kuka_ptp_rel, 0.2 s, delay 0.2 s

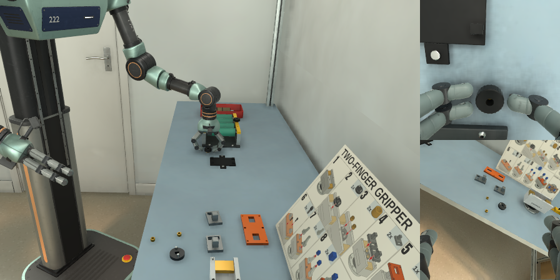R joints -50 67 117 32 1 74, 387 -327 1003, 71 42 -56, 68 -60 41, 126, tips 0 -75 146, 12 74 147, -12 74 147. L joints 9 11 70 11 -80 23, 453 322 806, 0 0 -100, -89 -45 0, 36, tips 0 27 130, 12 -26 131, -12 -26 130. Torso joints 884. Base. Camera 989 -798 1406, -39 83 -41, 90 44 3

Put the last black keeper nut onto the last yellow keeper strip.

R: PTP_REL {A1 0.00, A2 0.00, A3 0.00, A4 0.05, A5 0.00, A6 -0.05}
L: GRIP(25.0)
L: SET_thumb({thumb_x 0.0, thumb_y -6.9, thumb_z 0.0})
L: SET_index({index_x 0.0, index_y 5.1, index_z 0.1})
L: SET_middle({middle_x 0.0, middle_y 4.6, middle_z 0.1})
